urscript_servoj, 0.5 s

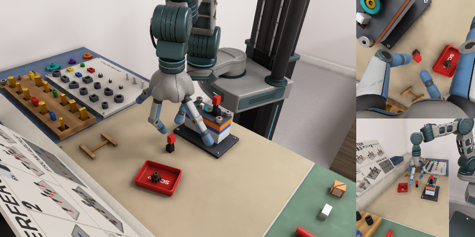R joints -13 -34 18 91 0 71 27, 488 332 97, 0 0 -100, 94 35 -1, 34, tips 0 -26 157, 124 0 138, 0 27 157, -124 0 138. Torso joints 518. Base. Camera 740 841 537, -38 -71 -60, -89 45 3
servoj([-0.2342, -0.5970, 0.3148, 1.5879, -0.0035, 1.2441, 0.4755])
rq_move(201)
set_thumb([0.000, -0.026, 0.157])
set_index([0.124, 0.000, 0.138])
set_middle([0.000, 0.027, 0.157])
set_ring([-0.124, 0.000, 0.138])
set_torso([0.518])
set_base([0.000, 0.000, 0.0000])

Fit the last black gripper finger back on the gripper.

servoj([-0.2294, -0.6033, 0.3281, 1.6125, 0.0015, 1.2017, 0.4723])
rq_move(202)
set_index([0.123, 0.000, 0.138])
